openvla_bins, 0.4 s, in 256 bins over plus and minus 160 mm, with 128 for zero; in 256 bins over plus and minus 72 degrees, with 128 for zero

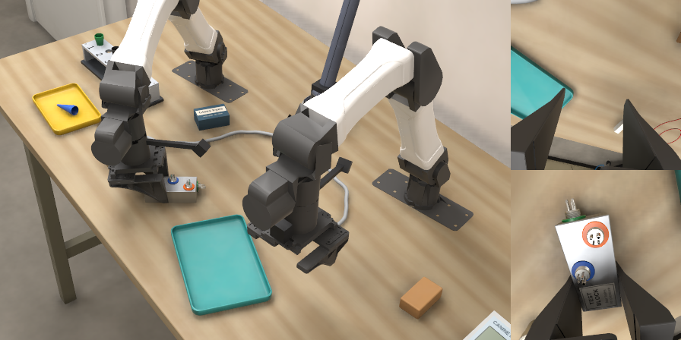R -177 40 1495, 7 76 64, 1 64 -77, 45. L 96 126 1244, -1 76 65, 72 45 -53, 75. Camera 1013, 1 -76 -65

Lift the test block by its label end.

149 110 122 130 110 114 118 128 128 128 128 128 128 255
